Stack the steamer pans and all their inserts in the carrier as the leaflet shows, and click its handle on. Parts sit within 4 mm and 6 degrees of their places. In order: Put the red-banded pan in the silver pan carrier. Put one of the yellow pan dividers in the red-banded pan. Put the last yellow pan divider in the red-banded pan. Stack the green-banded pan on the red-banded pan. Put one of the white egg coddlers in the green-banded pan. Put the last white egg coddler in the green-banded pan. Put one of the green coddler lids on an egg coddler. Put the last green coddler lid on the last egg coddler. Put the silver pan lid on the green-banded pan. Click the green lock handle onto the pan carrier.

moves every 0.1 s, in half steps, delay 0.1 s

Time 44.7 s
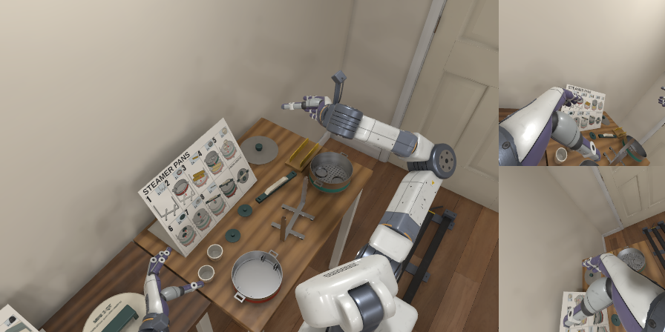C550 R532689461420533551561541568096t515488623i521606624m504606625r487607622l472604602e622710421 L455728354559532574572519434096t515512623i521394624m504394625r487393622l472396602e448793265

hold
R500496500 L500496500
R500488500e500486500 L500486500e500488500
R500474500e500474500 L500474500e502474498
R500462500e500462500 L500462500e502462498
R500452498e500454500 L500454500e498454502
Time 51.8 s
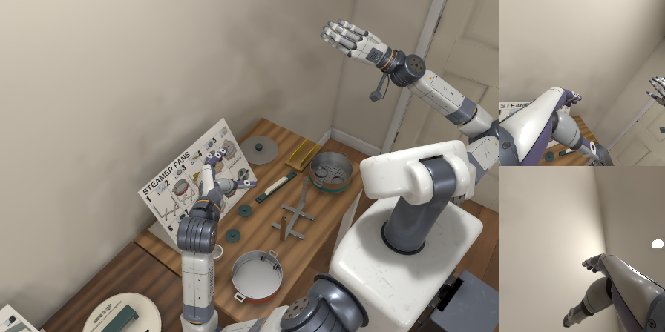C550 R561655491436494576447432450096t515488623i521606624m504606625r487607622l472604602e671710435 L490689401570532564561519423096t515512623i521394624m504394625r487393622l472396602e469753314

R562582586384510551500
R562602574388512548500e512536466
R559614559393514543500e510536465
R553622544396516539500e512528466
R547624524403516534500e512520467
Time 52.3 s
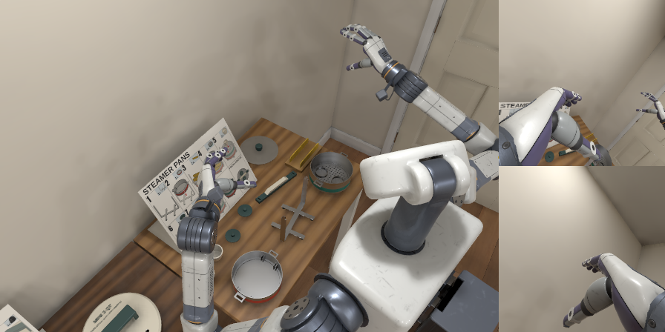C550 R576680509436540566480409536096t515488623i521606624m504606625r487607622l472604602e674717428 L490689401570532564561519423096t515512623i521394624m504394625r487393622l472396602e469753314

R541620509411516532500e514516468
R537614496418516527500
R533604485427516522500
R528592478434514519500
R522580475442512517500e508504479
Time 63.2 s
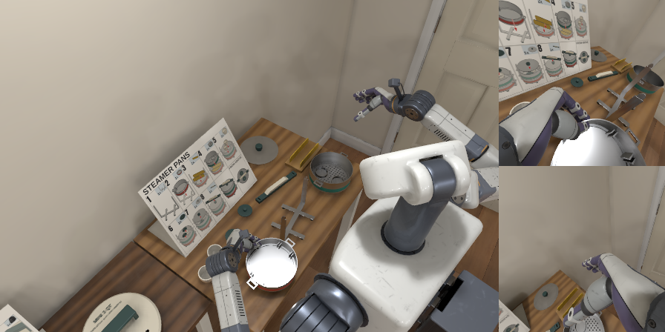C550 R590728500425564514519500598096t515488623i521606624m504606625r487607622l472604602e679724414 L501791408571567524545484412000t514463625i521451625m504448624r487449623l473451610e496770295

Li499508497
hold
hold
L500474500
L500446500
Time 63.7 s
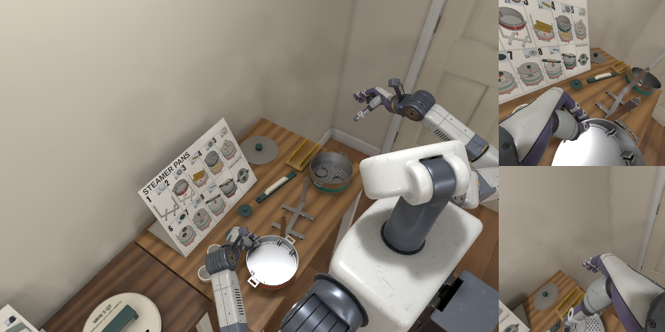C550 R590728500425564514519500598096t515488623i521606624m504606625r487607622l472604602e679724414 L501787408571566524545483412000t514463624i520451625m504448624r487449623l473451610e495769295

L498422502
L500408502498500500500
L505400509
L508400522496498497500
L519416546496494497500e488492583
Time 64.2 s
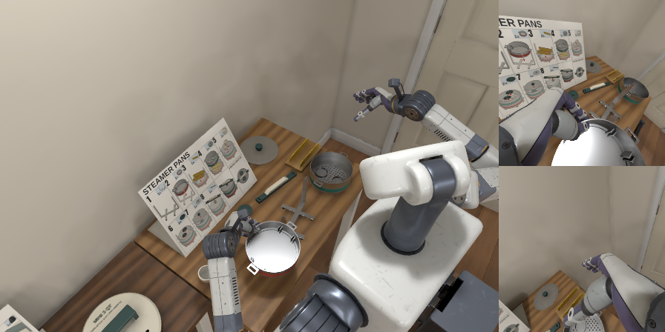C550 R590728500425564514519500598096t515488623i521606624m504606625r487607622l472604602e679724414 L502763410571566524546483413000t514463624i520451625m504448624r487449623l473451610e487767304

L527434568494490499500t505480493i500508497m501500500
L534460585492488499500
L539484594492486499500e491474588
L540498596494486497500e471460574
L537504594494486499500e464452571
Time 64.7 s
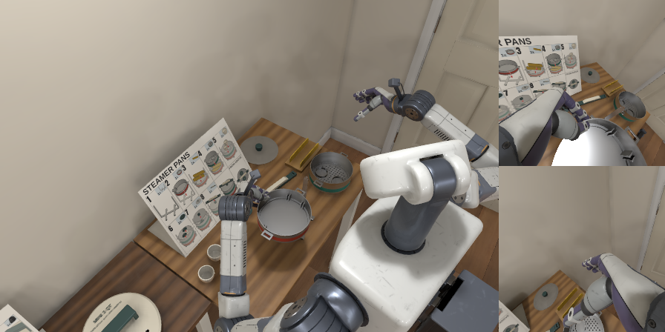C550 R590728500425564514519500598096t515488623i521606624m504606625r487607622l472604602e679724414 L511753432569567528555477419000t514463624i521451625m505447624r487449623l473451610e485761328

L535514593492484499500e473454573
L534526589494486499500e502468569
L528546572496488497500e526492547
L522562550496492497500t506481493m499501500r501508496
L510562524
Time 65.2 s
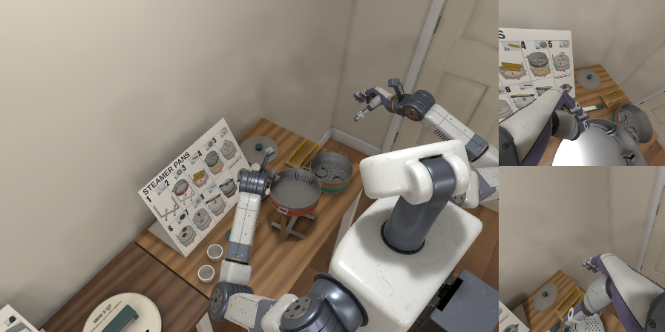C550 R590728500425564514519500598096t515488623i521606624m504606625r487607622l472604602e679724414 L518761452566568532562473427000t514463624i521451625m505447624r487449623l473451610e484754342

L501548504500498500500
L497528495
L498510498
hold
hold
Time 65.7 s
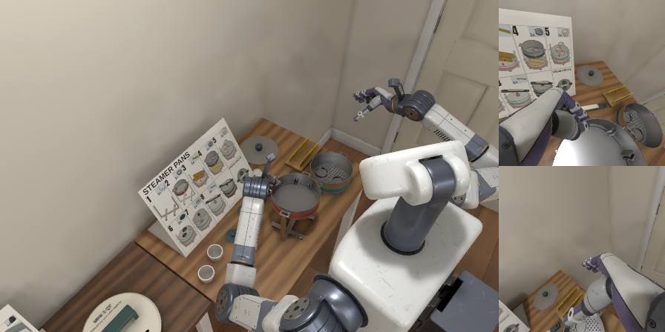C550 R589728500425564514519500598096t515488623i521606624m504606625r487607622l472604602e679724414 L519769454566568533563473427000t515463625i521451625m504447624r487450622l473451610e488757342

L500500498500502498500
L500500498502504498500
L498506498502504498500
L500514498
L500522500
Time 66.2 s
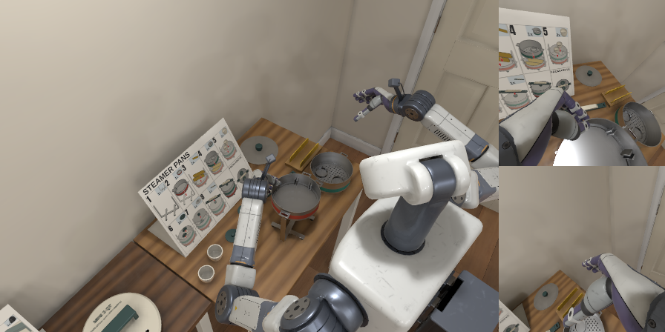C550 R590728500425564514519500598096t515488623i521606624m504606625r487607622l472604602e679724414 L519771454567567532562474426000t515463625i521451625m504447624r487450622l473451610e488757341

L500526500
L500530500
L500534498
L500538498
L500544500
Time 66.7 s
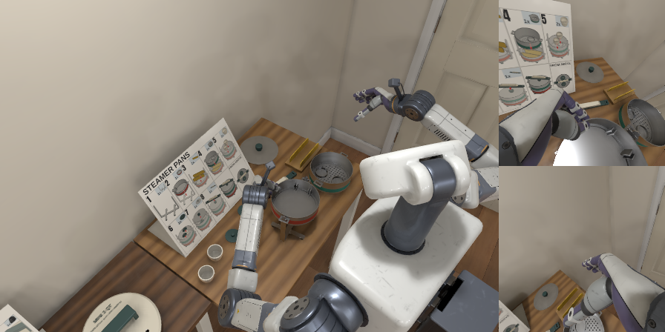C550 R590728500425564514519500598096t515488623i521606624m504606625r487607622l472604602e679724414 L519780454567567532561474425000t515463625i521450625m504447624r487450622l473451610e490760339

L500548500
L500548500
L500546498e505506493
L500542498e503504494
L498536500i499508497r502508496e505504497
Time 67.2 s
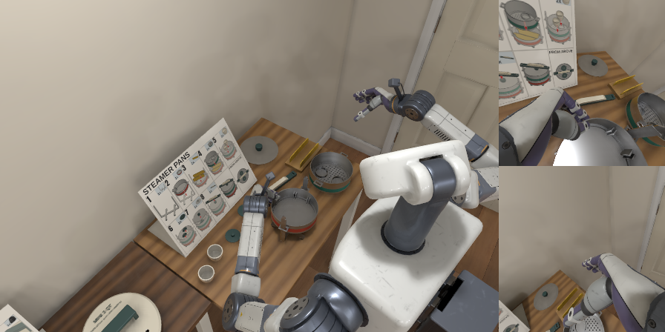C550 R590728500425564514519500598096t515488623i521606624m504606625r487607622l472604602e679724414 L519792454567567532561474425000t515463625i521450625m504447624r487450622l473451610e492761337

L500530500e507504497
L502524500e506502499
L500522500e504502499
L500516500e502502498
L500512498e502502498
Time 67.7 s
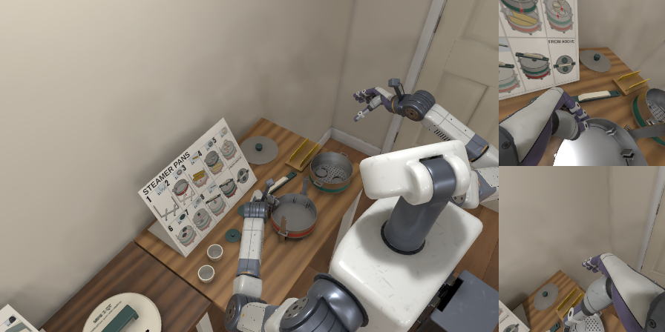C550 R590728500425564514519500598096t515488623i521606624m504606625r487607622l472604602e679724414 L519799454567567532562474425000t515463625i521450625m504447624r487450622l473451610e493762337

Le500500498
hold
hold
hold
Re488522500
Re474550500
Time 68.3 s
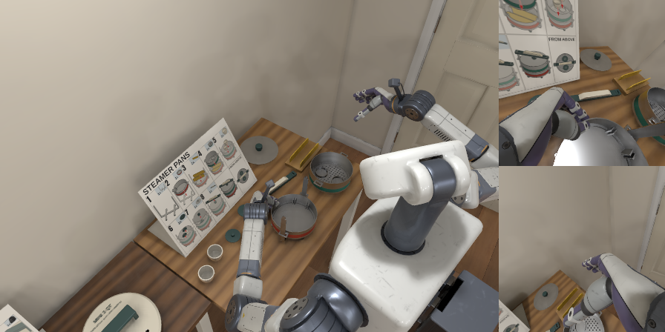C550 R590728500425564514519500598096t515488623i521606624m504606625r487607622l472604602e679725414 L519800454567567532562474425000t515463625i521450625m504447624r487450622l473451610e494763337

Re464564500 L500502500
Re457566503
R500500500e451564504
Re446564505
Re440560506
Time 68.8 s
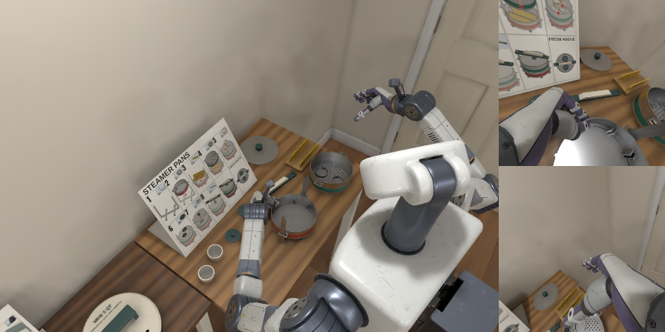C550 R590728500425564514519500598096t515488623i521606624m504606625r487607622l472604602e669740414 L519800454567567532562474425000t515463625i521450625m504447624r487450622l473451610e494762337

Re436558507 Lt504481492i500507497r502508496
Re432554509
Re427550510
Re423546511 L500500500
Re421540513
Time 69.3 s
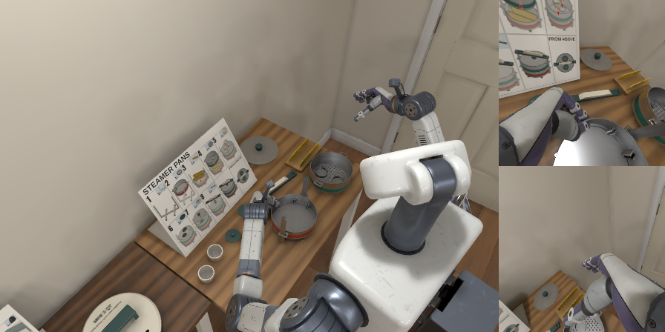C550 R590728500425564514519500598096t515488623i521606624m504606625r487607622l472604602e651755416 L519800454567567532562474425000t516463624i521451625m504448624r488450622l473451610e494762337

Re446524509
hold
R500500500
hold
hold
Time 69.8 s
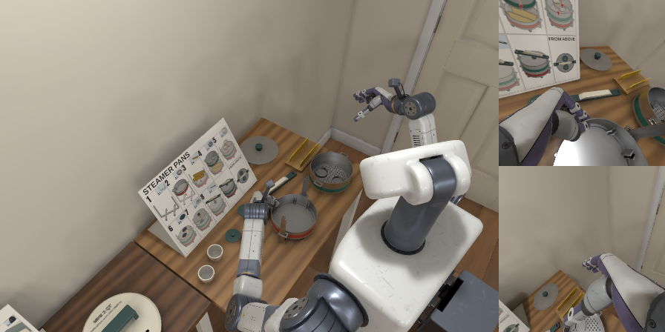C550 R590728500425564514519500598096t515488623i521606624m504606625r487607622l472604602e640761418 L519800454567567532562474425000t516464624i521451625m504448624r488450622l473451610e494762337

R491510505503496492500t500504501i500496501m500495500r500495500l500497502 Lt503484495i499504499r501506497
R482520509507490485500t500512501i500488501m500488500r500488500l500491505 L500502500500500500500t501494499i500501500r500502499
R476530512510486479500i500486501m500488500r500488500 Lt500501500i500499500m500499500r500499500l500499500
R471536513510482475500t500512500i500489500m500488500r500488500l501491504 Lt500503500i500497501m500497500r500497500l500497500
R467540515511480471500t500512500i500489500m500488500r500488500l501490503 Lt500504499i500495501m500494500r500495500l499495500
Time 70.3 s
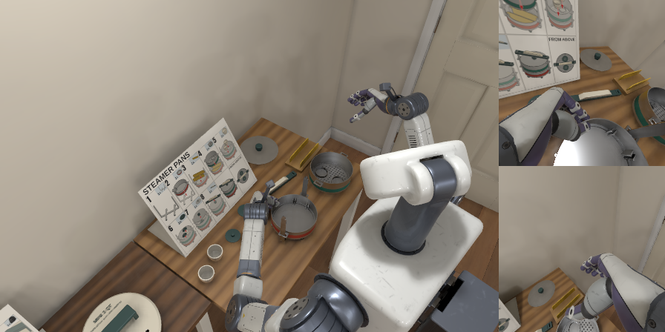C550 R586733502432572512511493599078t515500624i521592626m504594625r488594622l472596607e641760418 L519800454567567532562475425002t515466625i521451625m504447624r488449622l473450609e494762337

R465540516513480472500t500513500i500489500m500488500r500488500l500489502 Lt500507500i501484501m500492501r501490499l500486500
R465540516513480472500t500513500i500489500m500488500r500488500l500487501 Lt500505500i500487499r500491500l500487500
R467540515513480472500t500511500i500488500m500488500r500488500l500489500 L500496500t499500500i500491499m500496501r500493500l500492500
R467540515513480472500t500510500i500488500m500488500r500488500l500489500 L496480497t500497500i499498500l500497500
R465540514513480472500t500509500i500488500m500488500r500488500l500489500 L490462488502500500500
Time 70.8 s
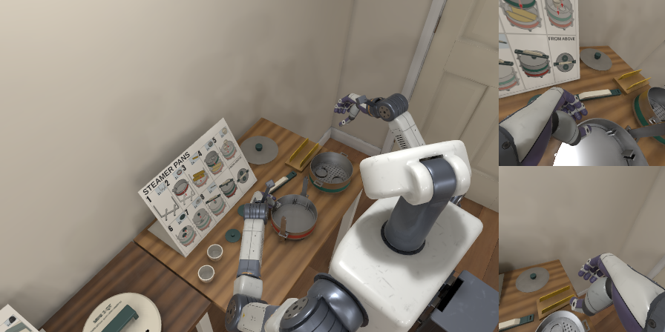C550 R577745506451587510488482598041t515518624i521574626m504575625r488575622l473577609e644756422 L519800454567567532562474426018t515471624i521437626m504438625r488438622l472436610e494762337

R465540514513480472500t500509500i500494500m500495500r500495500l500496500 L475452467504504501500t500499500
R465540512511480471500t500503500i500496500m500496500r500496500l500495500 L459452444506506501500i500501499
R465540512513482472500t500504500m500498500 L445456430508508501500
R465540514513482472500t500503499i500497499 L440462423508508501500e439488421
R465542514513480472500t501511497i500494498m500496499 L439466419508508501500
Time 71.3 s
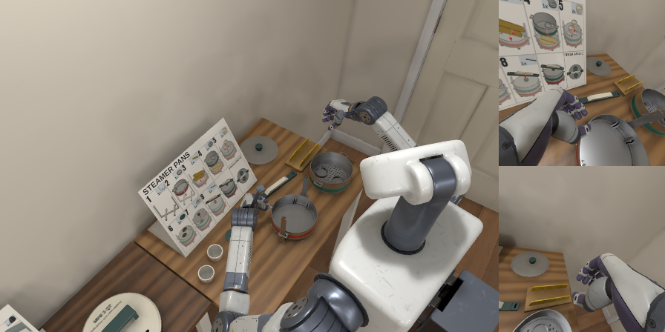C550 R569756510474596514465477591022t515528624i521564626m504565625r488565622l472567610e644752428 L509788441567567533559479422016t515469624i521438625m504438625r488437622l472435610e485762326

R465542514513480474500t500501500i500501500m500499500 L439468421508510501500
R465542512511480471500 L439468421508510501500
R465542512511480471500i500503501 L439468421508508501500
R465542512513480472500m500501500 L439468419508508501500
R465542512513480474500 L439468421508510501500
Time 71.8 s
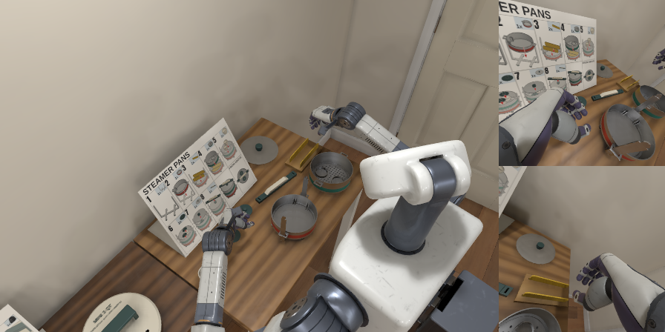C550 R560769514499597523440481578019t515530624i521564626m504564625r488565622l472567609e638749436 L491778417568566533553487416016t515469624i521438625m504438625r488437622l472435610e469753297

R465542512513480474500 L439468421508510503500
R465544512513480472500 L439468421506508503500
R467544513513480472500 L439468421506508501500
R467544513513480472500 L439468421508510501500
R467542513511480473500 L440468421508510501500
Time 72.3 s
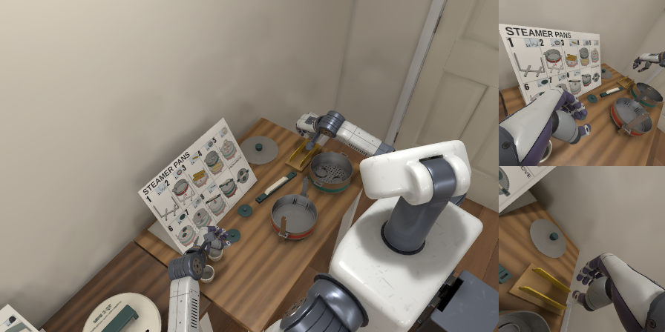C550 R551781518519591536423491563019t515530624i521564626m504564625r488565622l472567609e629749440 L475769395569565531546494411016t515469624i521438625m504438625r488437622l472435610e462739276

R470540511510482475500 L440468421508508501500
R476532508510486479500 L447474430508508501500
R483522505507490485500 L458478446506506501500
R491512503503494492500 L477486470
hold
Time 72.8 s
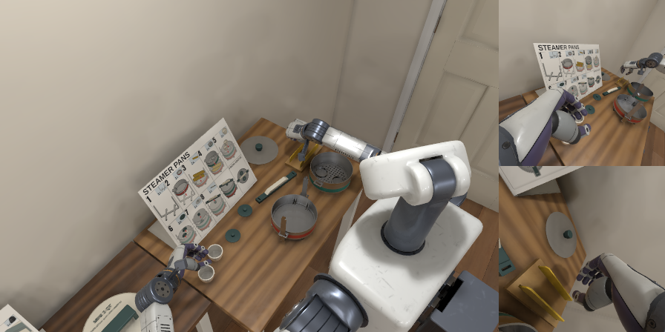C550 R546787521529585545416500554019t515530624i521564626m504564625r488565622l472567609e622749442 L463763379569565532541500409016t515469624i521438625m504438625r488437622l472435610e462730263

hold
R500500502
hold
R500502500
R502514502
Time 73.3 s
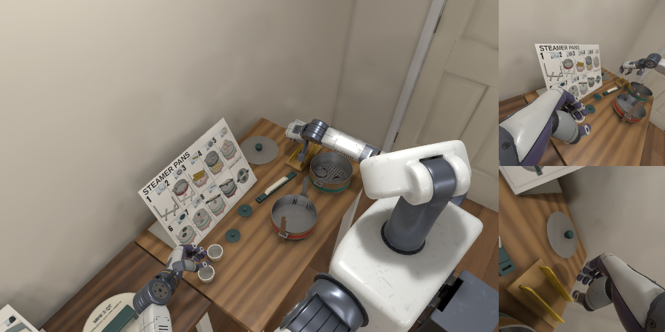C550 R546788521528585545415500553019t515530624i521564626m504564625r488565622l472567609e622749442 L463763379570565531541500409016t515469624i521438625m504438625r488437622l472435610e462729263

R505530505
R507542507
R507546509
R507544509
R505540509
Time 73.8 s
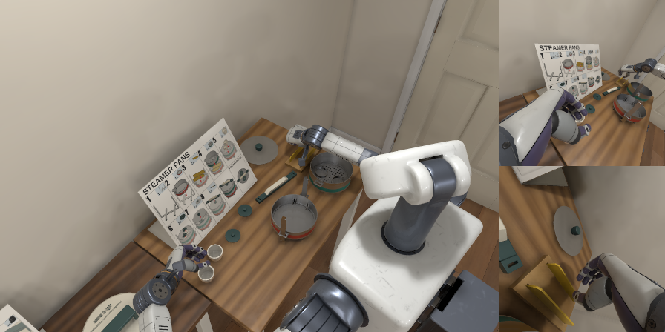C550 R547797523529585545415500553019t515530624i521564626m504564625r488565622l472567609e621751441 L463763379570565531541500409016t515469624i521438625m504438625r488437622l472435610e462729263

R503530507
R503522505
R504512503
hold
hold
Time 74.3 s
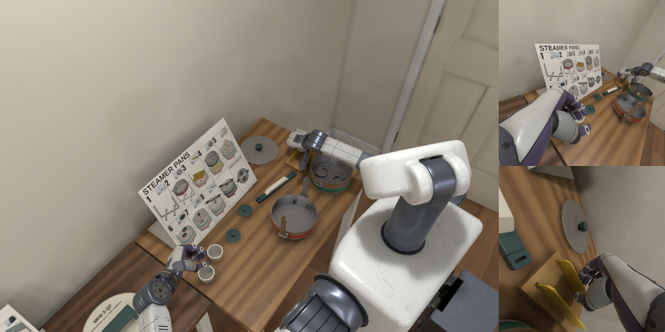C550 R548803524528585545415500553019t515530624i521564626m504564625r488565622l472567609e619752440 L463763379570565531541500409016t515469624i521438625m504438625r488437622l472435610e462729263

Rt500505500i500494500m500495500r500495500l500494500
hold
Ri500494500m500495500r500494500l500494500
Rt500504500i500494500m500495500r500494500l500494500
Rt500504500i500494500m500495500r500494500l500494500
Rt500504500i500493500m500495500r500494500l500494500
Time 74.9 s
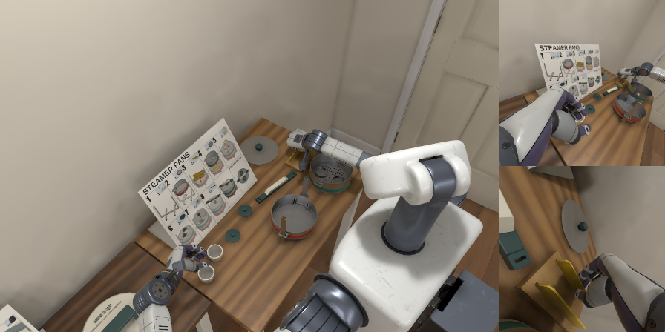C550 R548803524528585545415500553006t515536624i521556626m504557626r488557622l472558610e619752440 L463763379570565531541500409016t515469624i521438625m504438625r488437622l472435610e462729263

Rt500504500m500495500r500495500
Rt500502499m500500499r500494500l500495500
Rt501507498i499495498m500500499
Rt501511496i499493497m500499499
R500498500
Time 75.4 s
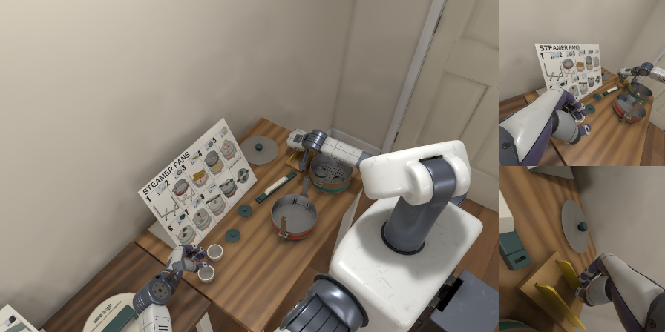C550 R548803524528585545415500553000t515538624i521553626m504553625r487548622l472550610e619752440 L463763379570565531541500409016t515469624i521438625m504438625r488437622l472435610e462729263

R500488500t501511496i500491497m500497499r500499500l500499499
R500474500
R500462500t501510497
R500456500
R500456500
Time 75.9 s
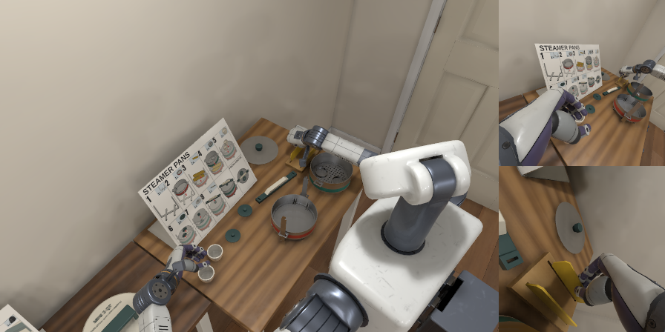C550 R548797524528585545415500553000t515539624i522552626m504553625r487548622l472549609e621751441 L463763379570565531541500409016t515469624i521438625m504438625r488437622l472435610e462729263

R500464500
R500478500
hold
hold
hold
R500476500
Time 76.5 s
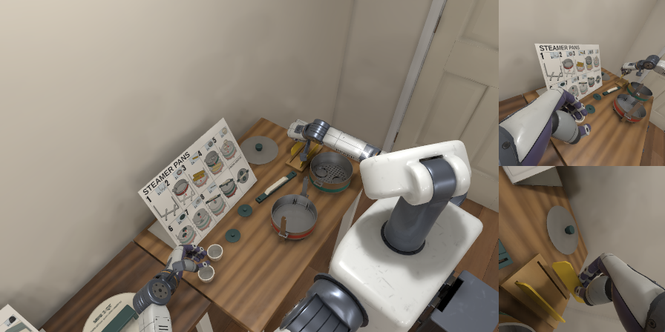C550 R548791524528585545415500553000t515539624i522552626m504553625r487548622l472549609e622749442 L463763379570565531541500409016t515469624i521438625m504438625r488437622l472435610e462729263

R499452496
R494436475500500502500
R489436447500498502500
R483450424502496502500
R479470409502496502500
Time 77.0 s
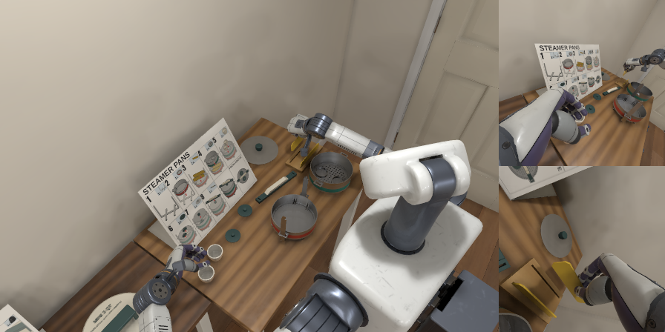C550 R547779518527585545415499553000t515539624i522552626m504553625r487548622l472549609e625747443 L463763379570565531541500409016t515469624i521438625m504438625r488437622l472435610e462729263

R476484403502496502500
R476492401502496502500
R477496399502496502500
R476496401501496504500
R477494399501496504500
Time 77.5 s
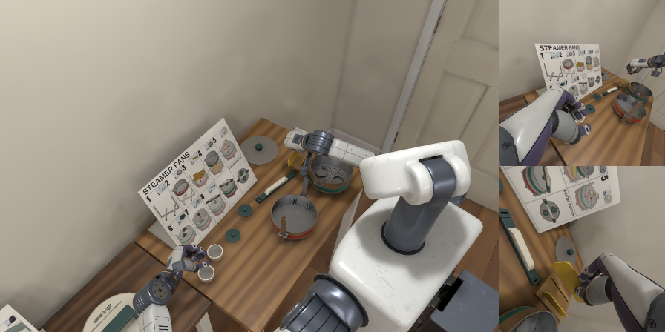C550 R541774493523584549413495549000t515539624i522552626m504553625r487548622l472549609e628752437 L463763379570565531541500409016t515469624i521438625m504438625r488437622l472435610e462729263

R477494399502496502500
R476494401504496503500
R476496401504496503500e484524473
R476500403502494502500
R476506403502494502500
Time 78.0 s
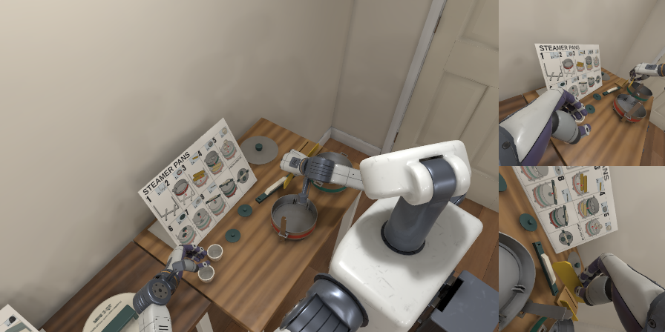C550 R534772463517583552411491545000t515539624i522552626m504553625r487548622l472549609e625761427 L463763379570565531541500409016t515469624i521438625m504438625r488437622l472435610e462729263

R479524409502496502500
R481546422502498502500
R487568445500498502500
R495576473
R500566490500498500500
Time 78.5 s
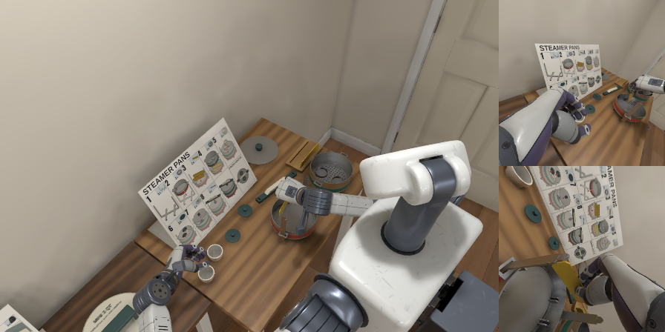C550 R529781444514583554410488542000t515539624i522552626m504553625r487548622l472549609e623767417 L463763378570565531541500409016t515469624i521438625m504438625r488437622l472435610e462729263

R500550498
R500526500m500496498r500499499
hold
hold
hold
